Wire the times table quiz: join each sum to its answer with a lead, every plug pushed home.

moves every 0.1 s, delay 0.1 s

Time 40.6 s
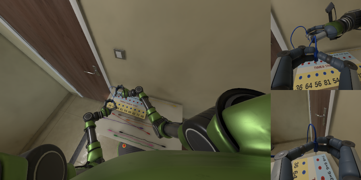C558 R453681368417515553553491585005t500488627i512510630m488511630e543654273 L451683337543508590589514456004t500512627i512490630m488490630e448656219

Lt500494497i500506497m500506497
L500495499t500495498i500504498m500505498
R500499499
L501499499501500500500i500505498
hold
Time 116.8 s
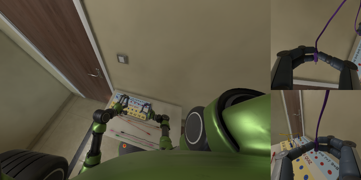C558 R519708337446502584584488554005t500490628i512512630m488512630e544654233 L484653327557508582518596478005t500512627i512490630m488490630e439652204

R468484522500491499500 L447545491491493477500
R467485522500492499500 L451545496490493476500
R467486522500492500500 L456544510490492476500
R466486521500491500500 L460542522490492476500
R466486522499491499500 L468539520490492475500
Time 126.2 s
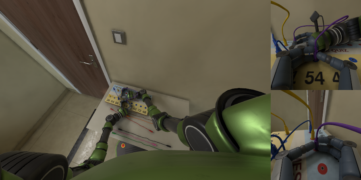C558 R464701373418515555554487583006t500489627i512513630m488512630e542651284 L481700345529504596595512471006t500511627i512488631m488488631e442656221

R511497491t500494502m500504501 L497496487t500506503i500496500m500496500
R524493482m500503501 L493492473t500502501i500498500
R537489474 L489487461t500500499i500499500m500499500
R545486468t500499501i500499500m500499500 L486485449t500499499i500501500m500501500
R548486466m500499500 L484484442
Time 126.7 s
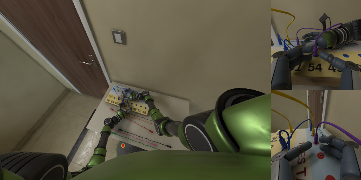C558 R474699365418515555554487583017t500482630i512516631m488516631e547654272 L478697334529504596595512471015t500517629i512484631m488484630e442654208

R549486466t500501500 L482484438
R547490463 L483485440
R535492470 L488488456
R519493485 L494493475
Rt500501500
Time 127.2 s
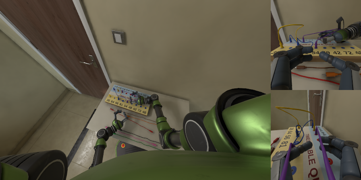C558 R489694356418515556554487583015t500483630i512515631m488515631e550656259 L472692314529504596595512471014t500517629i512485630m488485630e447648192

L500500499
hold
hold
hold
R504498498500499501500
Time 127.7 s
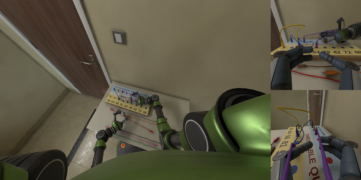C558 R490694355419515556555487583014t500484630i512515631m488515631e551656256 L472692313529503596595512471014t500517629i512485630m488485630e448647189

L502500499
L503500499
hold
hold
hold
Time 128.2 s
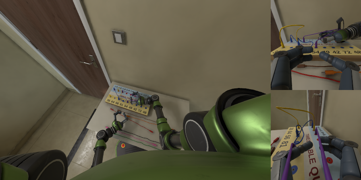C558 R490694355419515556555487582014t500484630i512515631m488515631e551656256 L472692313529503596595512471014t500517629i512485630m488485630e448647189

R498504505502501495500
R493510512504503487500
R492511518506506478500
R495509522508509472500
R500503522509511469500
R506497520510512467500
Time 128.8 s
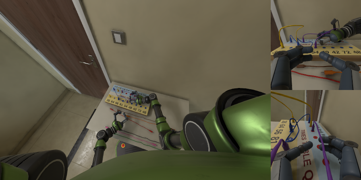C558 R487698360426527562555472578014t500484630i512515631m488515631e550656257 L472692313529503596595512471014t500517629i512485630m488485630e447647190

R512493517510512466500
R516491515510512466500
R520490513510512466500
R522490512510512467500
R524490510510512467500
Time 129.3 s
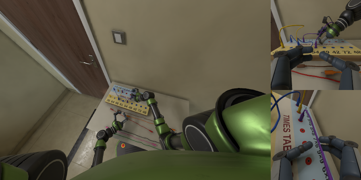C558 R493697367454546576545438564014t500484630i512515631m488515631e551656253 L472692313529503596595512471014t500517629i512485630m488485630e447647190

R525491508510512466500
R526491506510512466500
R526491505510512466500
R525490503510512466500
R524490502510512466500
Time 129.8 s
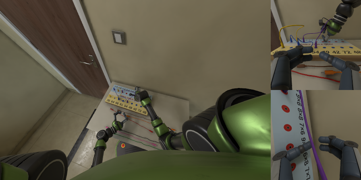C558 R503694371490548587520415549014t500484630i512515631m488515631e551656254 L472692313529503596595512471014t500517629i512485630m488485630e447647190

R523486500510512466500
R522480499510512467500
R520474497510512467500
R518470496510512467500
R515468494510512467500
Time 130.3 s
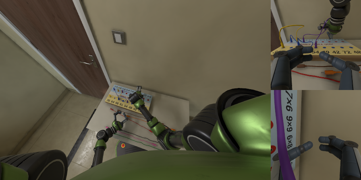C558 R513687371524533591485408537014t500484630i512515631m488515631e548656257 L472692313529503596595512471014t500517629i512485630m488485630e447647190

R515466493510512469500
R524462487508509475500
R536458481506506483500
R544459478
R544464479
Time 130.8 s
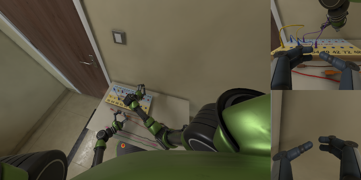C558 R522673367544509589454417531014t500484630i512515631m488515631e547656258 L472692313529503596595512471014t500517629i512485630m488485630e448647190

R531476485
R517487492
R506495497500501500500
hold
hold
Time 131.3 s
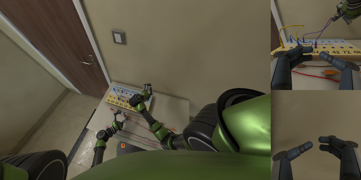C558 R534664362546506589452418530014t500484630i512515631m488515631e553656251 L472692313529503596595512471014t500517629i512485630m488485630e447647190

hold
R500499499 L500498499
R500494499e500493500 L500493499e501493500
R500486499e500486500 L500486499e501486500
R500477499e500478500 L500478499e500478500
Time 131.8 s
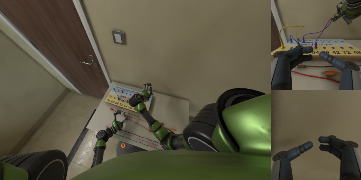C558 R534663362546506588452418531014t500484630i512515631m488515631e553657251 L472692313529503596595512471014t500517629i512485630m488485630e447647190

R500471499e500474500 L500471499e500474499
R500467499e500472501 L500467499e500471498
R500467500e499472501 L500466500e500471498
R500469500e500472500 L500469500e500472499
R501471500e500472500 L500471500e500472500
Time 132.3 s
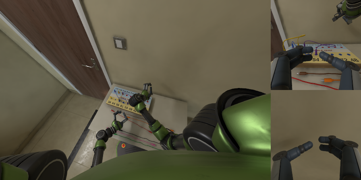C558 R534662362546507589452418531014t500484630i512515631m488515631e553657251 L472691313529503596595512471014t500517629i512485630m488485630e448648189

R501472499e500472500 L500472499e500472500
R501472499e500472500 L501472499e500472500
R500473499e500472500 L501473499e500472500
R500472499e500472500 L501472499e500472500
R500473499e500472500 L500473499e500472501
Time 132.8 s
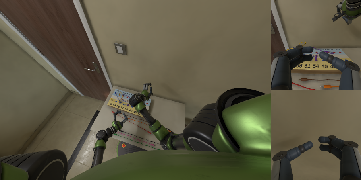C558 R534662362546507588452418531014t500484630i512515631m488515631e553657251 L472691313529503596595512471014t500517629i512485630m488485630e448648189

R500472499e500472500 L500472500e500472501
R500473499e500472500 L500473500e500472501
R500477499e500472499 L500477500e500473502
R500483500e501477499 L500484499e500479503
L500491499
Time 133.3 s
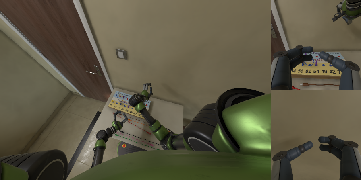C558 R534663362546506588452418531014t500484630i512515631m488515631e553657251 L472691313529503596595512471014t500517629i512485630m488485630e447648189

hold
hold
hold
R501506481t500498500i500502500m500501500 L498499501498504505500t500507500i500493500m500493500
R502514463499501501500 L494500503496509511500t500514500i500485500m500485500
R503524447494503507500 L489504508493515518500t500513500
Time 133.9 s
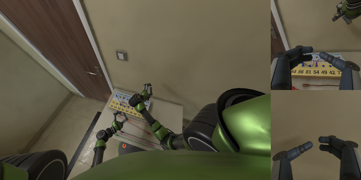C558 R534664361546506588452418531014t500484630i512515631m488515631e553656251 L472693313530504595595513470017t500518629i512484631m488484630e448647190

R503530443488505513500m500501500 L484511512490518523500
R503534443484507517500 L480516513489520526500
R502537445482509519500 L478519512488520528500
R502538446481509519500 L477520509488521528500
R502539446481509520500 L478521506488521528500
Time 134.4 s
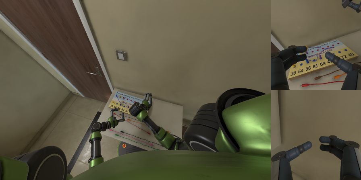C558 R534676340549527583468417545017t500482630i512517631m488516631e563655242 L466697317547526584577534447043t500531630i512470631m488470630e452651202

R502540446481509520500 L478523506488521528500
R503541447481509520500 L478524508489521528500
R503542447481509520500 L477526510489521527500
R503542448481509520500 L477527511489520527500
R503543449481509521500 L477527512488520527500
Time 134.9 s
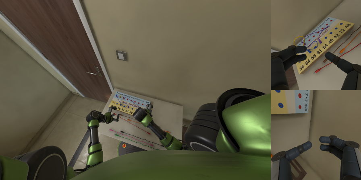C558 R535695316546562564500428570017t500482630i512517631m488517631e573651233 L457709320553560561537548421044t500531630i512470631m488470630e446656221

R503543450481509521500 L478528512488520527500
R503544450481509521500 L479529511489521527500
R503545451482509520500 L480530511489521527500
R503546452482509520500 L481530510489521527500
R503547454481509520500 L482530510489520527500
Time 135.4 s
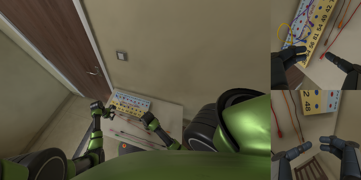C558 R536712297533585542524449583017t500482630i512517631m488517631e577647223 L449720324541582538500542409044t500531630i512470631m488470630e442656234

R503548456481509521500 L483531509489520527500
R503550459482508520500 L485530509489520527500
R502550465486507516500 L488529507491518524500
R501547473491504511500 L492525505493514519500
R501533483 L495518502496509512500
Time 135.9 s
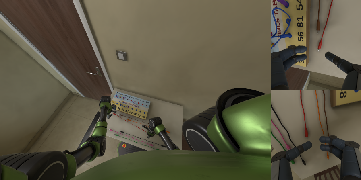C558 R536732280511598517544480587017t500482630i512517631m488517631e568644211 L441733328516597517462521410044t500531630i512470631m488470630e442654251

R501518491
hold
hold
hold
hold
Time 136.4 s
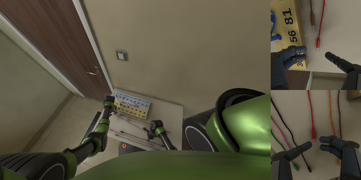C558 R536741275507599513546486587017t500482630i512517631m488517631e565645210 L440738328506599512453514413044t500531630i512470631m488470630e443653255

hold
hold
L499500500
hold
hold
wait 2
